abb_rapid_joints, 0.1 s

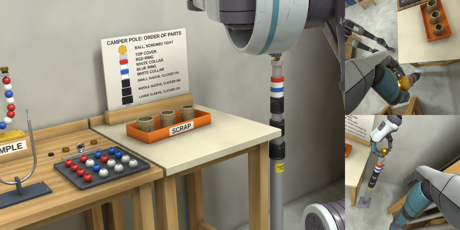R joints 7 106 9 134 70 -56 58, 540 -363 1166, 0 0 -100, 100 0 0, 119, tips 21 -14 152, 30 130 154, 6 130 155. L joints 107 0 -89 59 93 -97 -159, 794 -175 1107, 39 -32 -86, 68 -53 50, 44, tips 21 -24 153, 30 -90 155, 5 -89 155. Torso joints 526. Camera -815 522 1367, 95 -15 -29, -18 -98 -7
T_ROB_R: MoveAbsJ [6.8,105.8,9.3,134.0,69.9,-55.6,58.0], vmax, fine, tool0;
T_ROB_R: g_MoveTo 119.0;
T_ROB_R: Set_thumb [21.3,-13.6,151.9];
T_ROB_R: Set_index [29.9,129.6,153.6];
T_ROB_R: Set_middle [5.7,130.3,154.5];
T_ROB_L: MoveAbsJ [107.0,0.2,-88.8,59.2,93.4,-97.5,-159.1], vmax, fine, tool0;
T_ROB_L: g_MoveTo 44.3;
T_ROB_L: Set_thumb [21.1,-24.4,153.1];
T_ROB_L: Set_index [30.0,-89.6,154.5];
T_ROB_L: Set_middle [5.4,-88.6,154.9];
Set_torso [525.6];

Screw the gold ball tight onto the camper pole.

T_ROB_R: Set_thumb [21.2,-13.5,151.9];
T_ROB_R: Set_index [30.0,129.5,153.6];
T_ROB_L: MoveAbsJ [107.0,0.2,-88.8,59.2,93.3,-97.4,-159.4], vmax, fine, tool0;
T_ROB_L: g_MoveTo 45.1;
T_ROB_L: Set_thumb [20.9,-24.4,153.0];
T_ROB_L: Set_index [30.3,-90.2,154.4];
T_ROB_L: Set_middle [5.5,-89.3,154.6];
